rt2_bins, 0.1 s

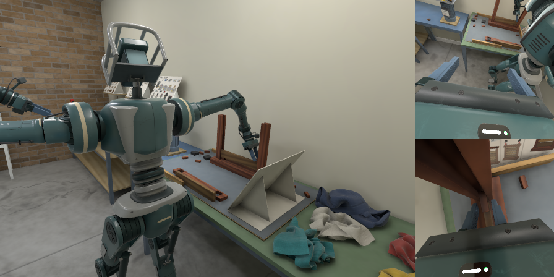R -63 -732 138, -52 -1 -86, -1 100 0, 30. L 362 258 446, -3 -86 -51, -100 4 -1, 110. Base. Camera -813 390 620, 71 -66 -26, -67 -74 3

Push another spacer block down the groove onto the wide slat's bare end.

0 128 128 128 128 128 128 183 128 128 128 128 128 128 0 128 128 128
